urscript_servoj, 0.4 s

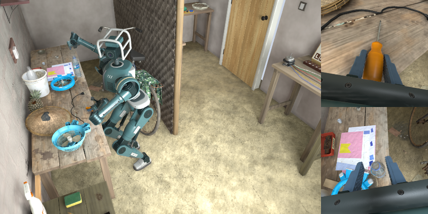R joints 117 114 -77 105 42 -111 -126, 179 -727 335, 0 -70 -72, -100 -1 1, 45. L joints 67 7 -120 122 -7 -69 -88, 281 -134 15, 51 -67 -55, -79 -61 0, 33. Torso joints 265. Base. Camera 643 1626 1349, -41 -67 -62, -85 53 -1
servoj([2.0404, 1.9828, -1.3440, 1.8328, 0.7269, -1.9334, -2.1965]) # right
rq_move(152) # right
servoj([1.1638, 0.1192, -2.1021, 2.1220, -0.1272, -1.2030, -1.5290]) # left
rq_move(178) # left
set_torso([0.265])
set_base([0.000, 0.000, 0.0000])

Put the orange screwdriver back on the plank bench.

rq_move(134) # left
